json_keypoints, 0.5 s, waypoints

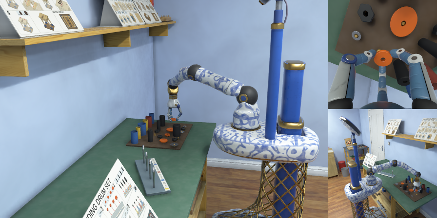R 553 -361 70, 1 0 -100, 99 11 0, 34, tips 0 -24 147, 22 14 147, -22 12 146. Base. Camera 43 1728 772, 26 -93 -28, -97 -26 -3
{"arm": {"points": [552.1, -360.9, 190.0, 525.8, -363.8, 69.9, 579.6, -358.1, 70.1], "thumb": [0.0, -23.9, 146.7], "index": [22.1, 14.2, 146.8], "middle": [-21.6, 12.4, 146.3]}, "base": [0.0, 0.0, 0.000]}

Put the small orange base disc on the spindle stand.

{"arm": {"points": [537.8, -181.1, 249.5, 518.0, -183.8, 129.5, 557.0, -177.4, 129.4], "thumb": [0.0, -11.2, 142.0], "index": [6.9, 3.5, 139.9], "middle": [-7.8, 5.2, 140.4]}}
